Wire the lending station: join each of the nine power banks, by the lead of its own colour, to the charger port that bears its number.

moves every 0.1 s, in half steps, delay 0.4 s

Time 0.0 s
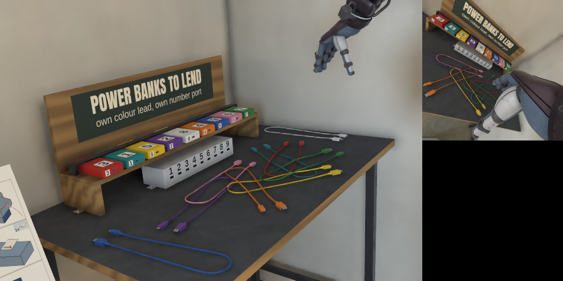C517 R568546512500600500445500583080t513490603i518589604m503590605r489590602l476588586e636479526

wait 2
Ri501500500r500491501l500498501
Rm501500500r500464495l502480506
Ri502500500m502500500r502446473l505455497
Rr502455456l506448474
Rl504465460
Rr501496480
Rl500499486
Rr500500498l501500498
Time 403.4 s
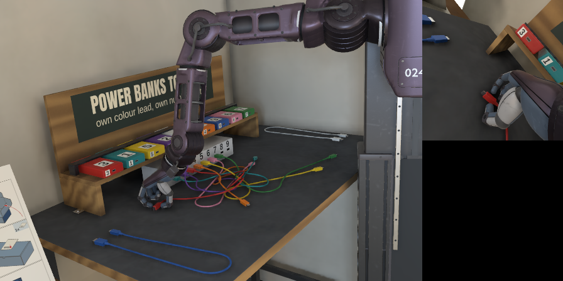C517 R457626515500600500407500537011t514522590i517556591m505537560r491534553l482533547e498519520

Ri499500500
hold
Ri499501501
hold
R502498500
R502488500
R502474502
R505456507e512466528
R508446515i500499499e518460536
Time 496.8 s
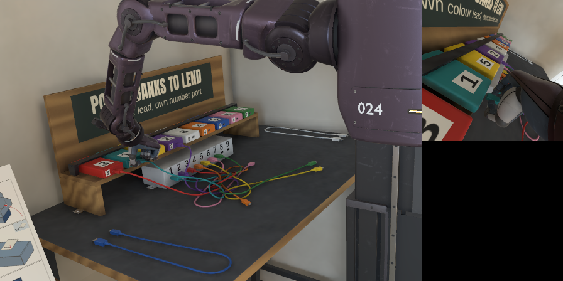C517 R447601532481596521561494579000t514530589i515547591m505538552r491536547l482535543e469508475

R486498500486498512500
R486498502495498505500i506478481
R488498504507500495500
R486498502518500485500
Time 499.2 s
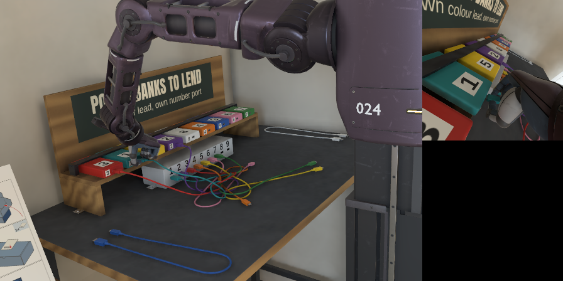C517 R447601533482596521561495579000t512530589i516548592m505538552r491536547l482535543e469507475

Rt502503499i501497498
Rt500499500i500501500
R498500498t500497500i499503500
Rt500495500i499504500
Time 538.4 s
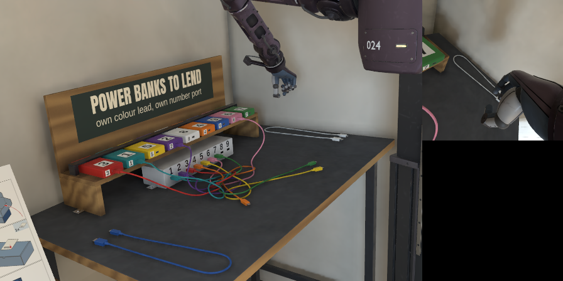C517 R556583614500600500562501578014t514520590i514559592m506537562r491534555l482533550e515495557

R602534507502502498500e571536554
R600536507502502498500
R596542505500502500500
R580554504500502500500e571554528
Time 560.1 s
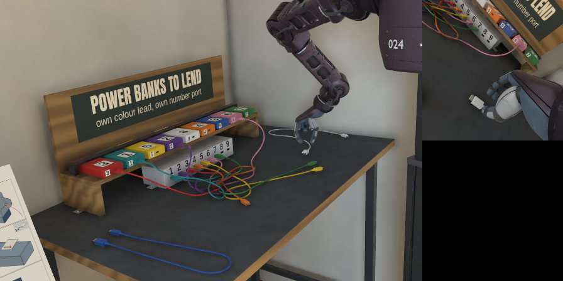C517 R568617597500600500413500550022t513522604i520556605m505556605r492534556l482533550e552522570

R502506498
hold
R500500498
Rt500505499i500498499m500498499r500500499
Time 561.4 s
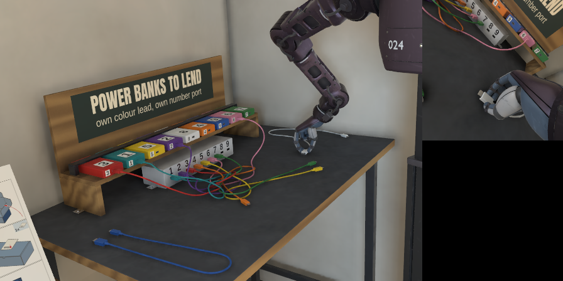C517 R567622597500600500413500549011t513529603i520553605m505553604r492534552l483534547e554526569

Rt501518493r500500498l500501498
hold
R500498498
R500486498
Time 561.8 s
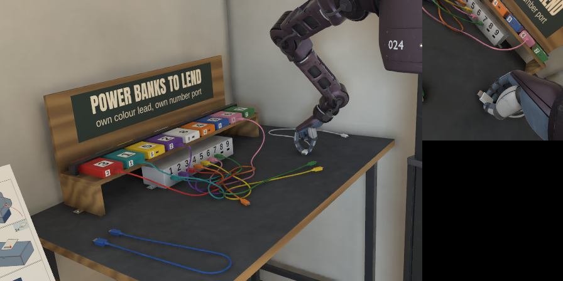C517 R568622597500600500413500549011t513529603i520552605m505552605r492534550l482534545e554526569

R500470498500502500500r500501499l500501499
R498456500500508500500
R497450505500516500500
R495458509500526500500
R494472513500534500500r499501499
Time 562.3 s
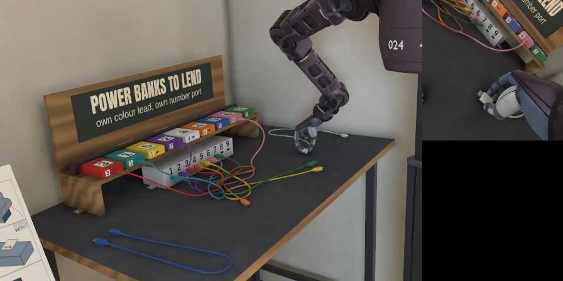C517 R568619597500600500413500550011t513529603i520552605m505552605r492534548l482535543e553524569

R492480515500538500500
R492482515500538500500
R492480515502538500500
R494480513502538500500
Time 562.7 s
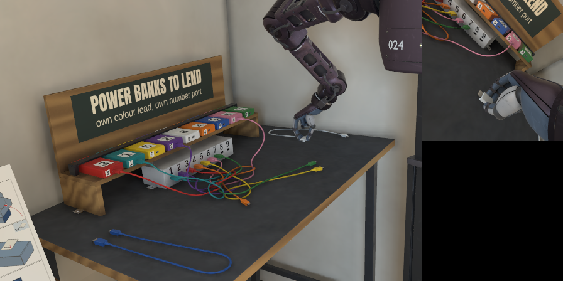C517 R567611599500600500423500564011t513529603i520552605m505552605r492535547l482535543e548517569

R494482511500536500500
R494484511500532500500
R495488509500526500500
R497492505500516500500
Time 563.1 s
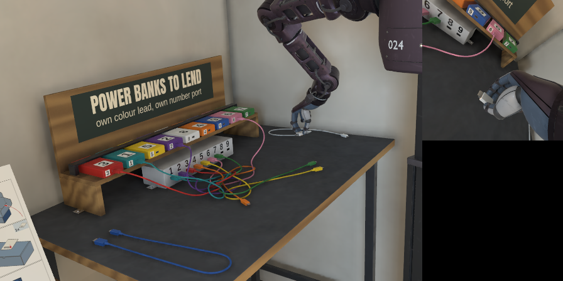C517 R565607603500600501445500583011t513529603i520552605m505552605r491535547l482535542e545511568

R498494502500508500500
hold
R500498498
hold
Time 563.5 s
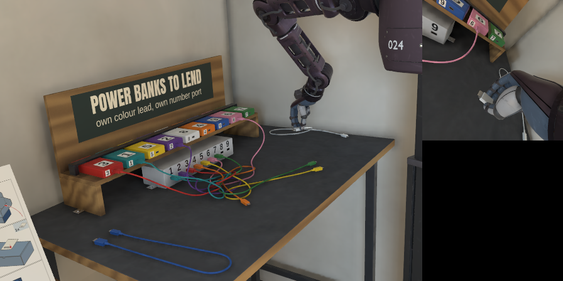C517 R564605605500600500461500592011t513529603i520552605m505552605r491535547l482535542e543507567

B501500500
B507503500
B520508500
B534513500
B545517499
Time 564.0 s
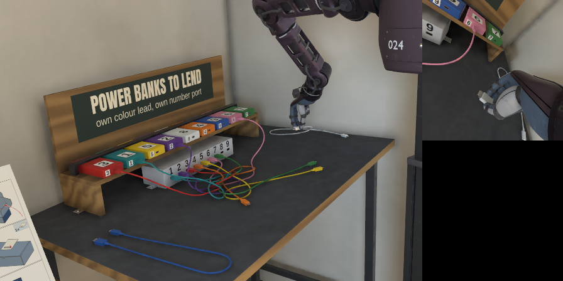C517 R564605606500600500463500593011t513529603i520552605m505552605r491535547l482535542e542507567

B552520499
B554522500
B553521500
B547518499
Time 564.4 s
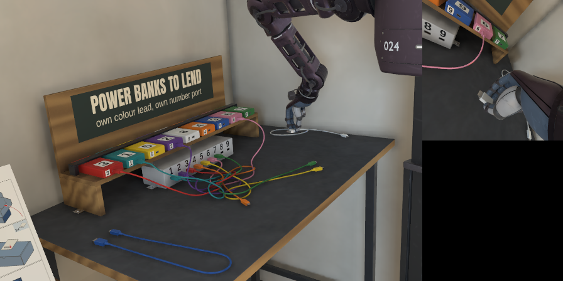C517 R556605595500600500463500593011t513529603i520552605m505552605r491535547l482535542e534506556

B538515499
B526510500
B512505500
hold
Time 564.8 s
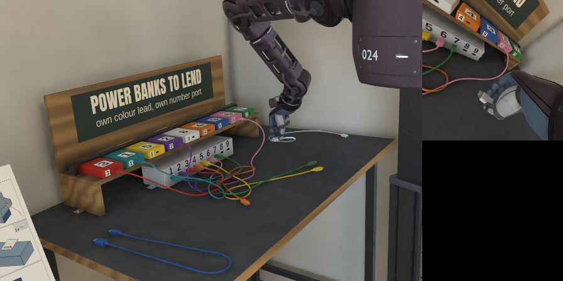C517 R541604575500600500463500593011t513529603i520552605m505552605r491535547l482535542e519507537

hold
hold
hold
hold
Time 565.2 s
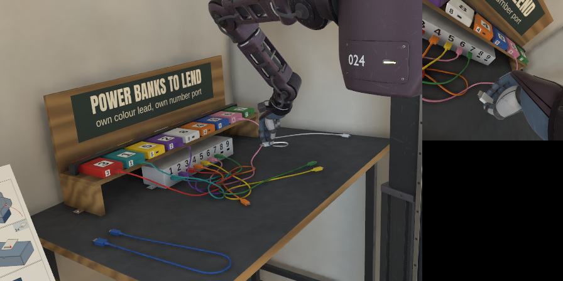C517 R536605569500600500463500593011t513529603i520552605m505552605r491535547l482535542e515507531

hold
hold
hold
R500498498
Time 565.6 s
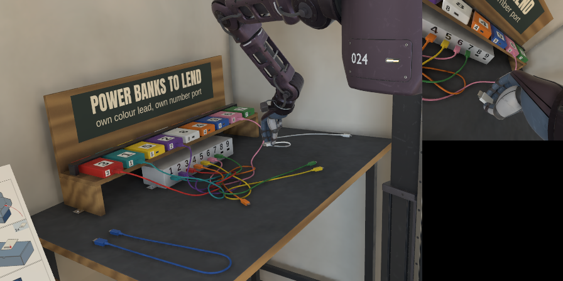C517 R537604570500600500463500593011t513529603i520552605m505552605r491535547l482535542e515507531

hold
Re496502499
Re493506497
Re491506495
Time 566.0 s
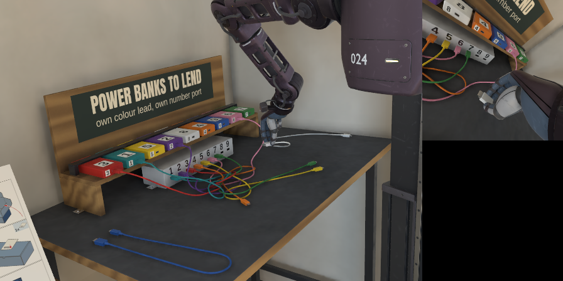C517 R537605570500600500463500593011t513529603i520552605m505552605r491535547l482535542e515507531

R500496498e491506493
Re491508493
Re489510492
R500496498e488510490
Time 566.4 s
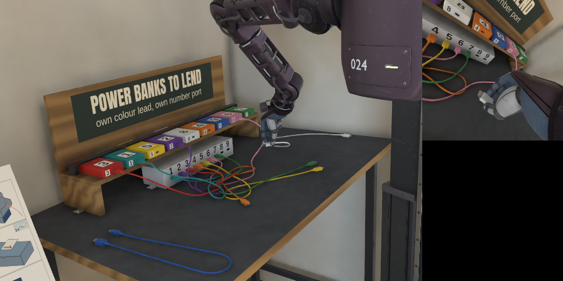C517 R537605570500600500463500593011t513529603i520552605m505552605r491535547l482535542e514508531

Re488512490
Re488514490
Re490512489
Re492514489
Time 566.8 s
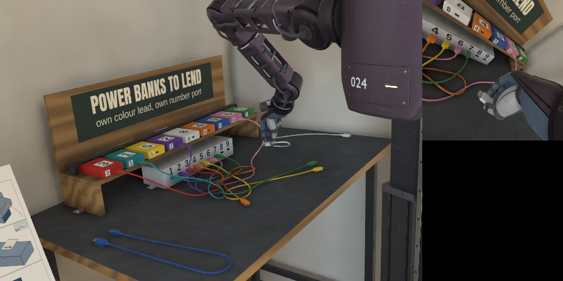C517 R537604570500600500463500593011t513529603i520552605m505552605r491535547l482535542e511510529

Re490516487
Re490516487
Re492514489
R499500496e495512491
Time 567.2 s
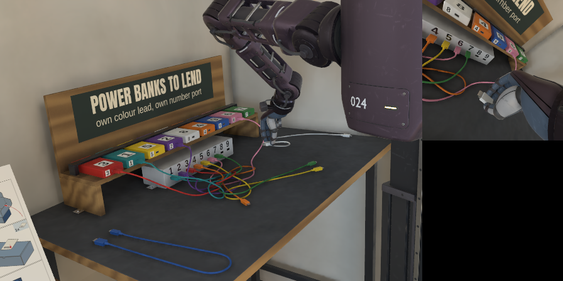C517 R536604570500600500463500593011t513529603i520552605m505552605r491535547l482535542e509512526

Re497510492
hold
R500500498
hold
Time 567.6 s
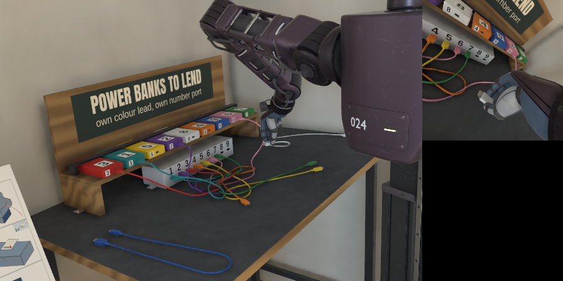C517 R536604570500600500463500593011t513529603i520552605m505552605r491535547l482535542e507515524

hold
hold
R500498502500506500500
R501498508500512500500
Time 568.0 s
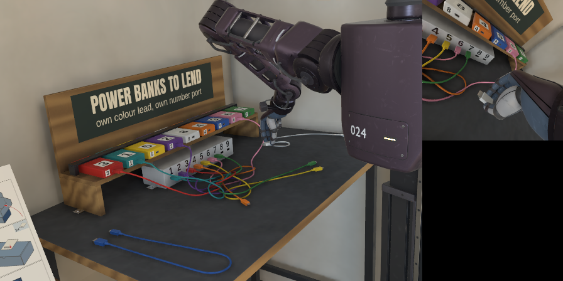C517 R536604570500600500463500593011t513529603i520552605m505552605r491535547l482535542e507516523

R502496516500520500500
R501494522500528500500
R502494526502534500500
R502494526502536500500
R502494526500538500500
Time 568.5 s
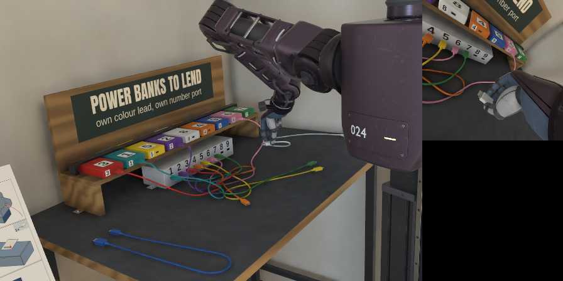C517 R537604571500600500468500595011t513529603i520552605m505552605r491535547l482535542e507515523

R502492528500538500500
R504492528500536500500
R504492528500536498500
R502494528500536498500
